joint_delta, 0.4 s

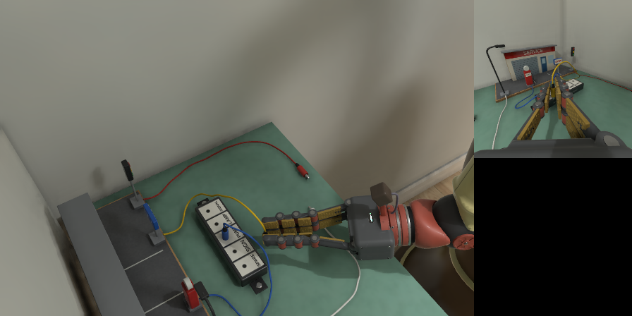R joints -8 4 96 68 -145 70 -6, 632 -63 79, 89 -42 -18, -43 -90 -2, 11. Torso joints 252. Camera 819 283 734, -22 -61 -76, -93 38 -3

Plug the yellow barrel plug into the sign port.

R544572486436410525498489
